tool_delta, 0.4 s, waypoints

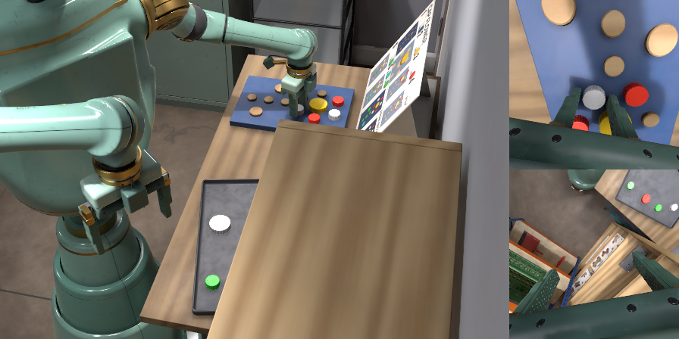R -215 870 771, 0 100 0, 80 0 61, 110. L 81 1311 1585, -1 100 0, 53 0 85, 40. Base. Camera 1348, -2 70 72, 100 3 0

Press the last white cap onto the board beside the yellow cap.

R500500500 L491487463500500501500 B500500500
